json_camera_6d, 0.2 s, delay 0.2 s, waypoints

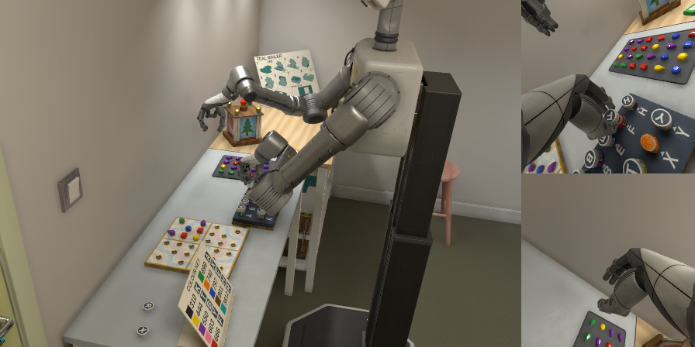R -189 -179 1886, -5 88 47, -98 -13 14, 39, tips 14 23 134, 25 78 135, 7 78 136, -11 44 71. L -36 34 1854, -4 88 47, 76 33 -56, 23, tips 15 -30 134, 26 -68 135, 7 -70 135, -11 -46 60. Base. Camera 990, 4 -88 -47
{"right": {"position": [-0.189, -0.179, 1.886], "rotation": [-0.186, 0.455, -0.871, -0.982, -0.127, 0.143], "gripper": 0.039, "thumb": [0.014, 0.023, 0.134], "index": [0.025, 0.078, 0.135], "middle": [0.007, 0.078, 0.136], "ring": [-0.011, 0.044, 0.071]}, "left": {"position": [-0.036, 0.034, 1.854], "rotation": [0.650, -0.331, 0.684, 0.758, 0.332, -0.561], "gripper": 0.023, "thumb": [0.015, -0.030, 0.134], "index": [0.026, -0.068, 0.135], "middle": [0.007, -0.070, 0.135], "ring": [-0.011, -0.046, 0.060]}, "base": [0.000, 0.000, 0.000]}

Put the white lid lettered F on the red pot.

{"right": {"position": [-0.189, -0.179, 1.885], "rotation": [-0.186, 0.457, -0.870, -0.982, -0.127, 0.143], "gripper": 0.039, "thumb": [0.014, 0.022, 0.135], "index": [0.025, 0.078, 0.135], "middle": [0.007, 0.079, 0.136], "ring": [-0.011, 0.044, 0.071]}, "left": {"position": [-0.036, 0.046, 1.861], "rotation": [0.651, -0.332, 0.683, 0.758, 0.334, -0.560], "gripper": 0.008, "thumb": [0.014, -0.047, 0.129], "index": [0.025, -0.061, 0.133], "middle": [0.007, -0.062, 0.133], "ring": [-0.011, -0.046, 0.060]}, "base": [0.000, 0.000, 0.000]}
